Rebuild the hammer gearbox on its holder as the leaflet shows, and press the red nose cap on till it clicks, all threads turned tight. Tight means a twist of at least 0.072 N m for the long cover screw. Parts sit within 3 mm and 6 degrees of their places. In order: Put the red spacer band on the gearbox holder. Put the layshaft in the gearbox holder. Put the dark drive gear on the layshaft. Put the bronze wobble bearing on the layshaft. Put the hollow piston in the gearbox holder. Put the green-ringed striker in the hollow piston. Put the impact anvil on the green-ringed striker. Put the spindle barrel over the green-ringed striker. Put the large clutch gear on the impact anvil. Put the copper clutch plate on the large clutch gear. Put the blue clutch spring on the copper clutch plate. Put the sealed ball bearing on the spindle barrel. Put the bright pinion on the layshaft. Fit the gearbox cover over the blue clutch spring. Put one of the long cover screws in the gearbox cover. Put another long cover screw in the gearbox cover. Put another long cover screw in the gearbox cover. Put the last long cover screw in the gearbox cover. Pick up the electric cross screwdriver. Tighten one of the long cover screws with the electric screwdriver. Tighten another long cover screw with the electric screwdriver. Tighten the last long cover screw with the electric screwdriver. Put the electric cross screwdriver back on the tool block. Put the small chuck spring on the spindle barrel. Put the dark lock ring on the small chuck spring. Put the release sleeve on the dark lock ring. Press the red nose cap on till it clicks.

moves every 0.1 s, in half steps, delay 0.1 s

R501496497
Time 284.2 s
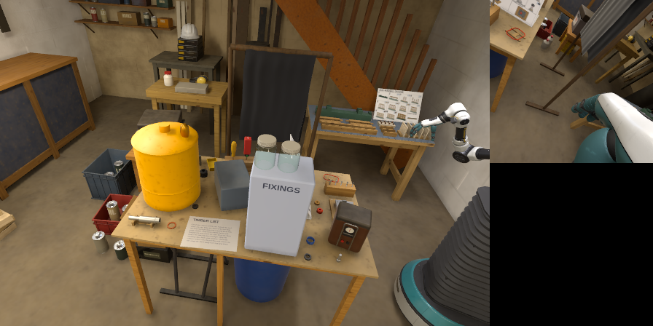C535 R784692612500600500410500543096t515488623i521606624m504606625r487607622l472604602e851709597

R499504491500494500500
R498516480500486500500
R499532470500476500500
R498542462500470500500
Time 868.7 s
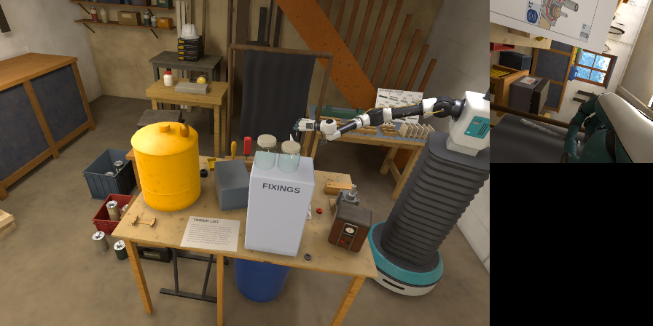C535 R593696636466540585406486469000t518538606i520551608m506545563r490543556l478542551e708667625

B508505494
B511507493
B514509491
B517511489
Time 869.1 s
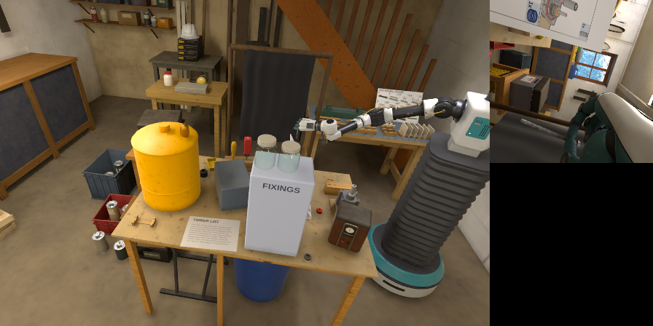C535 R594696636468540586405486471000t518538606i520551608m506545563r490543556l478542551e710667623

B520512486
B522514484
B525516483
B528518482
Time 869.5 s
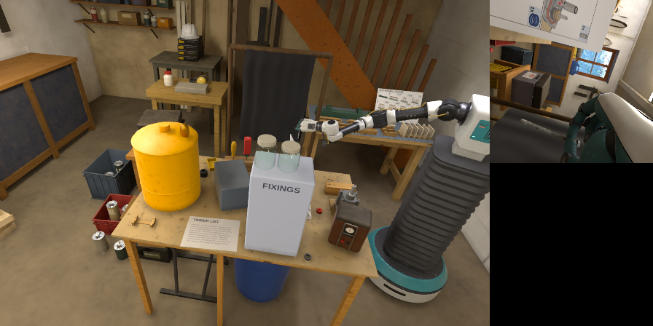C535 R597696635471540587404486474000t518538606i520551608m506545563r490543556l478542551e712667617

B531519479
B533520478
B535522477
B538524475
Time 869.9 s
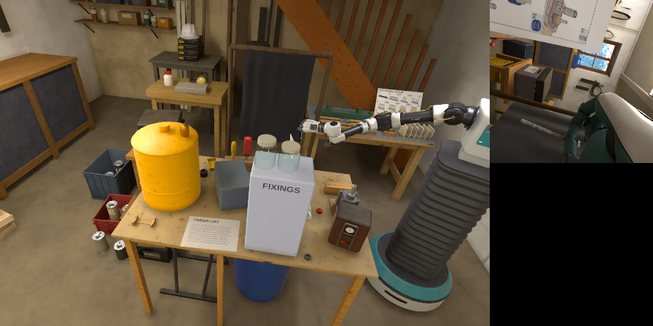C535 R601696632476540588403486480000t518538606i520551608m506545563r490543556l478542551e715667608

B540525473
B541525471
B544527470
B546528469
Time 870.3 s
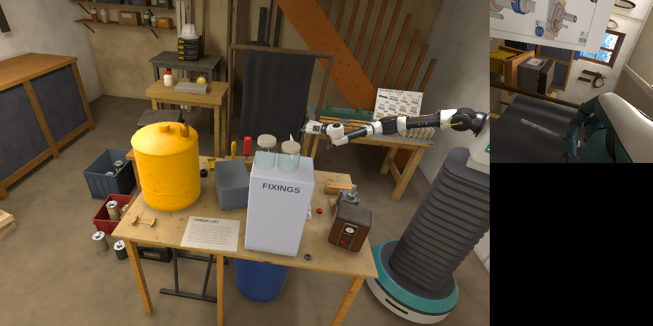C535 R607696629483540590402486488000t518538606i520551608m506545563r490543556l478542551e718667596

B547529469
B549530468
B551531466
B552532464
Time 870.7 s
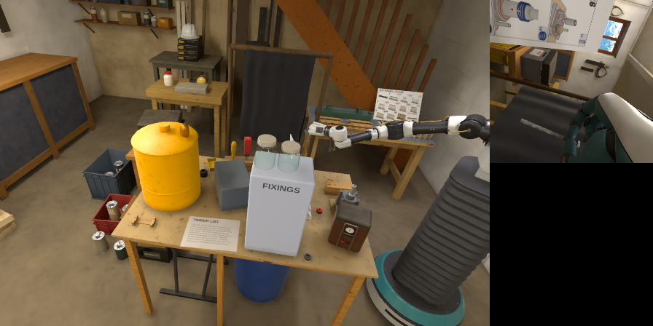C535 R612696625492540591401486497000t518538606i520551608m506545563r490543556l478542551e720667581

B553532464
B556533463
B556534462
B556534462
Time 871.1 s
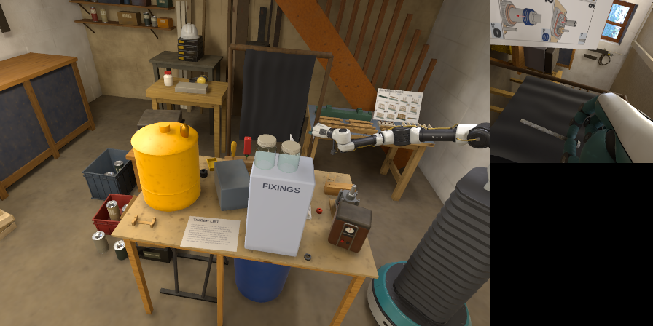C535 R619696620502540591401486508000t518538606i520551608m506545563r490543556l478542551e721667565

B557534462
B558535462
B558535461
B558535461
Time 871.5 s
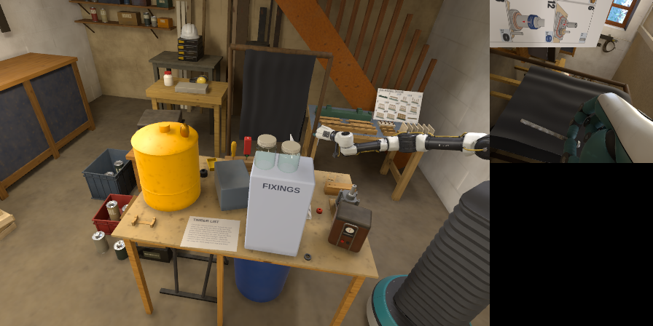C535 R625696614512540591403486519000t518538606i520551608m506545563r490543556l478542551e721668547

B558535461
B559536461
B559535461
B558535461
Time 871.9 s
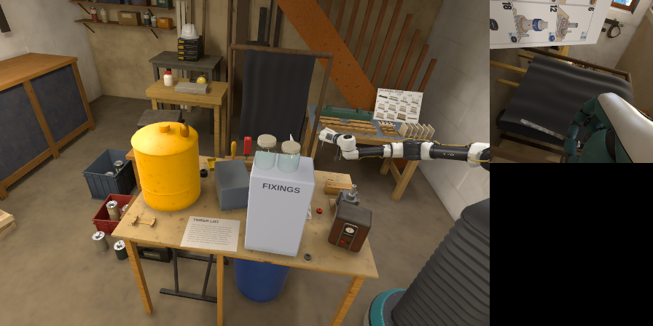C535 R631696607523540589406486531000t518538606i520551608m506545563r490543556l478542551e718668529

B557534462
B558535461
B556533462
B555533463
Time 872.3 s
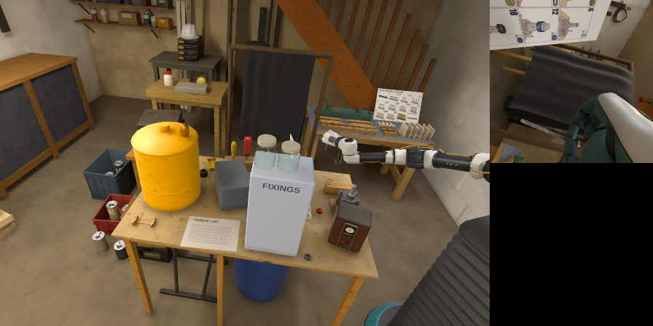C535 R635696599533540585410486541000t518538606i520551608m506545563r490543556l478542551e713668512

B554533464
B552532465
B552531465
B551531466
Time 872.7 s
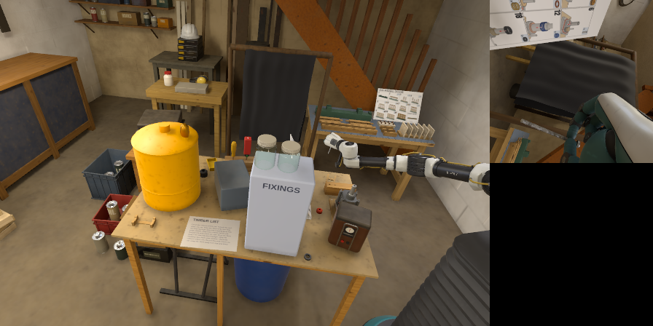C535 R639696591542540581415486551000t518538606i520551608m506545563r490543556l478542551e706668496

B548530468
B546529469
B545527470
B543526471
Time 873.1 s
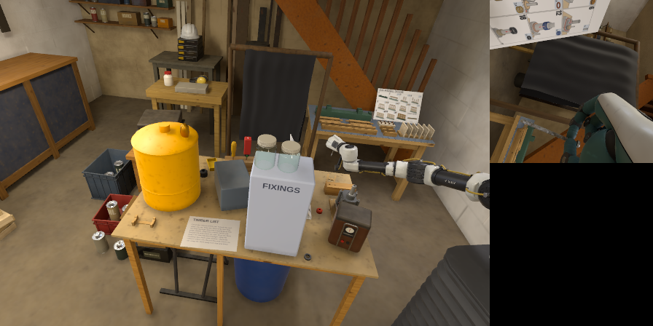C535 R641696584550540577421486559000t518538606i520551608m506545563r490543556l478542551e699668483

B540525472
B539524474
B537522476
B534521477
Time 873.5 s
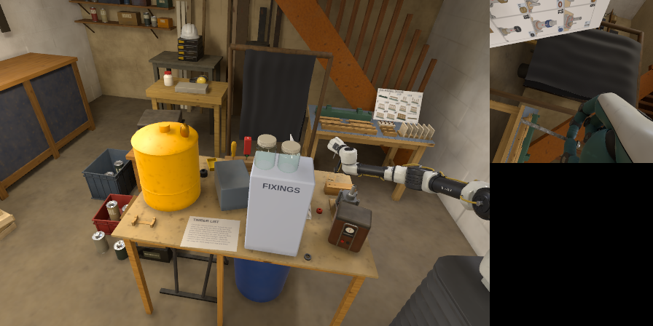C535 R643696578556540572426486566000t518538606i520551608m506545563r490543556l478542551e692668472

B531520478
B529518480
B527516482
B524515484
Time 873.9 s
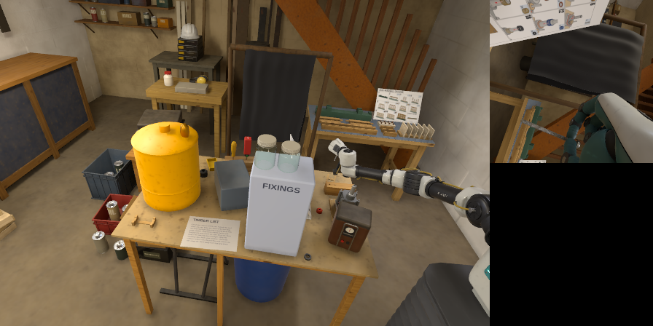C535 R643696573561540568430486570000t518538606i520551608m506545563r490543556l478542551e685668464

B521514486
B518512488
B516510489
B513508491
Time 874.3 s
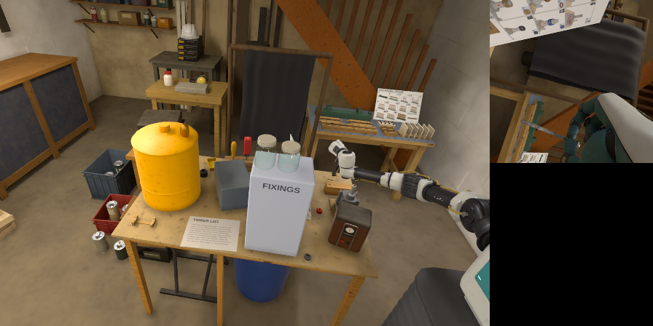C535 R643696569564540566433486573000t518538606i520551608m506545563r490543556l478542551e681668459

B510506493
B506504495
B504502497
B502502499
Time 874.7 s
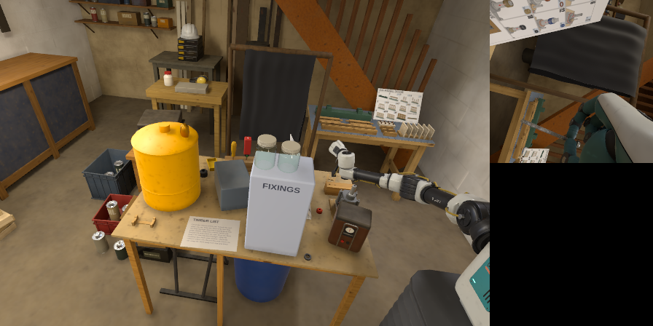C535 R644696568565540564435486575000t518538606i520551608m506545563r490543556l478542551e679668456

B504503497
B509506493
B515511489
R493494492499500498500 B521516485
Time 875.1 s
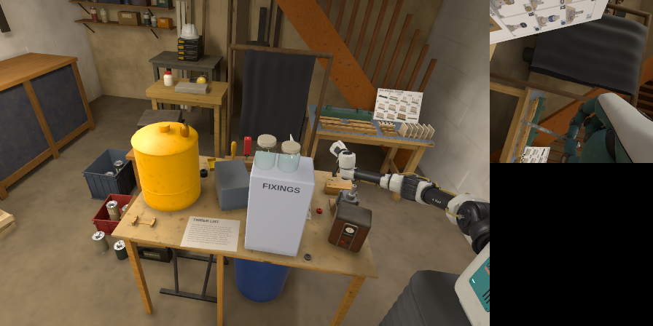C535 R645696567566541563436486576000t518538606i520551608m506545563r490543556l478542551e678667455

B527519481
B532522477
R501496497 B537526473
B541529471
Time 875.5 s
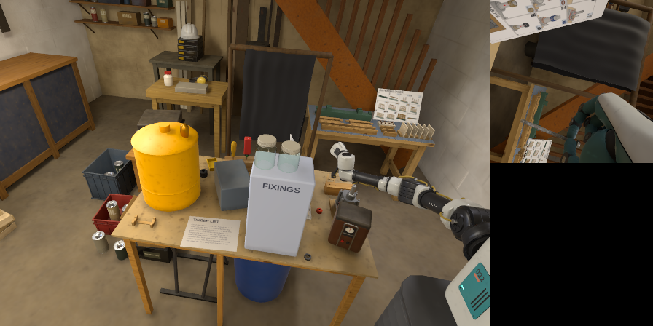C535 R645696562570540559440487579000t518538606i520551608m506545563r490543556l478542551e672668449

B545531468
B548533465
B551535463
B552536462
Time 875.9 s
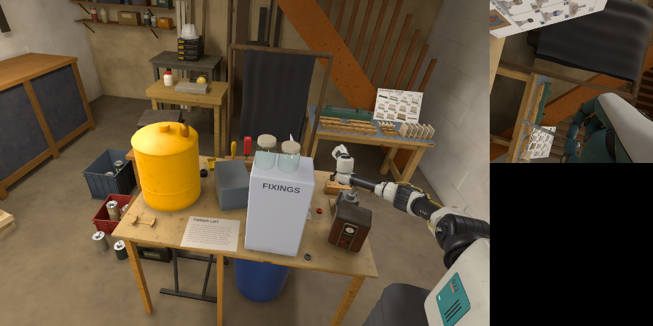C535 R646696553575541552448487585000t518538606i520551608m506545563r490543556l478542551e662668438

B555538461
B554537462
B555537461
B553536462
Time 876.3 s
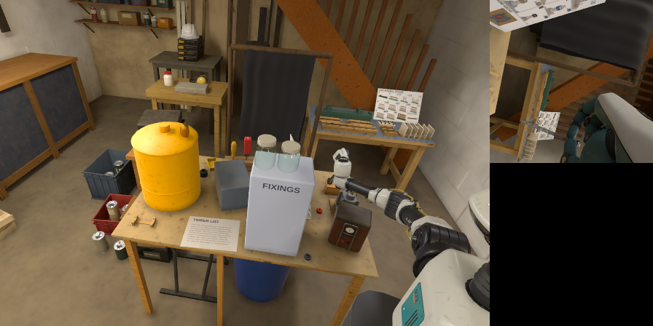C535 R646696543581540543458487590000t518538606i520551608m506545563r490543556l478542551e648668427

B552536462
B550535464
B546532467
B543529469
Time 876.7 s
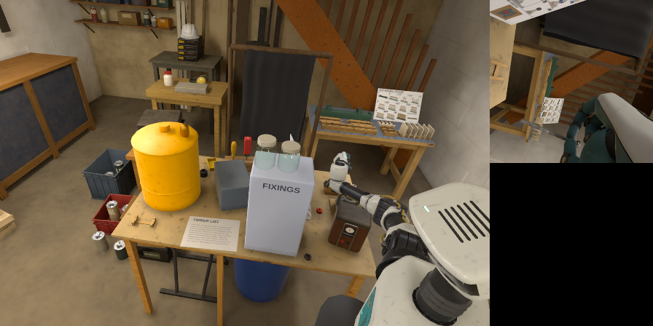C535 R644696533585540534469487594000t518538606i520551608m506545563r490543556l478542551e633668417

B539527471
B534524475
B529521479
B525518482
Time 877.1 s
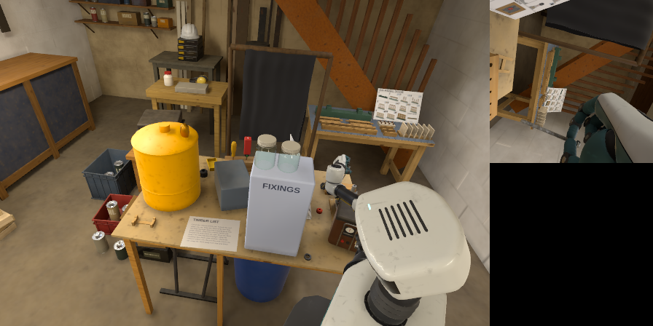C535 R642696526588540526477487596000t518538606i520551608m506545563r490543556l478542551e622668411

B519513486
B513509491
B506505495
hold
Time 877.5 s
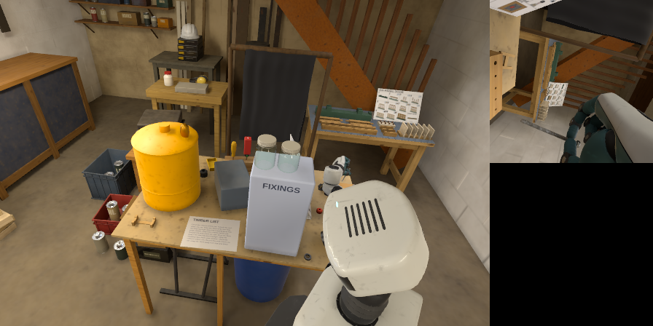C535 R641696523589540523481487597000t518538606i520551608m506545563r490543556l478542551e616668409

hold
hold
hold
hold
